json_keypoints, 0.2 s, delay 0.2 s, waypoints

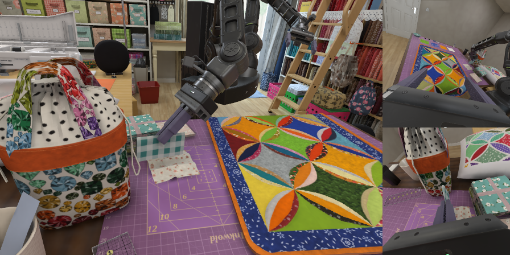R 221 -763 113, -33 -65 -69, -89 45 1, 2. L 353 48 281, 28 -89 -36, -91 -36 21, 110. Camera 529 -1100 375, -49 74 -46, 82 57 5
{"right": {"points": [261.3, -685.5, 195.6, 231.3, -768.2, 113.2, 211.5, -758.1, 113.3]}, "left": {"points": [319.5, 155.3, 324.3, 293.7, 24.7, 294.6, 411.7, 72.1, 267.9]}}

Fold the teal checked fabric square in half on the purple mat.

{"right": {"points": [318.1, -714.0, 143.2, 289.4, -799.3, 63.2, 271.2, -790.9, 63.2]}, "left": {"points": [319.4, 155.9, 324.2, 293.4, 25.2, 294.6, 411.5, 72.5, 267.8]}}
